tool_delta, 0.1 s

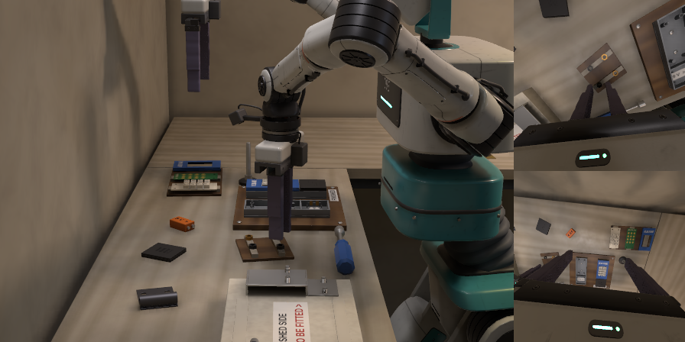R -118 292 1649, 0 100 0, 7 0 100, 128. L 40 509 1364, 0 100 0, 36 0 93, 31. Base. Camera 560, 0 28 96, 100 0 0

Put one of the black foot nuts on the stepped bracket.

R500500500 L500499506500500500500 B500500500
